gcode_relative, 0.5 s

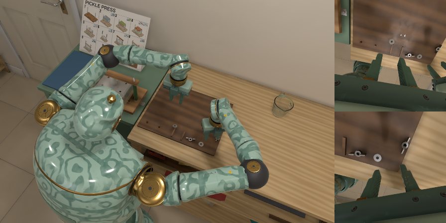R 480 -264 95, -1 1 -100, 68 -73 -1, 42. L 481 -64 210, 0 1 -100, 22 -98 -1, 34. Base. Camera -150 -445 1123, 49 33 -81, 58 -81 2

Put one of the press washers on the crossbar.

T1 G91 G1 X0.0 Y0.4 Z0.1
T2 G91 G1 X0.4 Y0.2 Z-0.5
M100 (base) -1.3 -7.8 -0.7
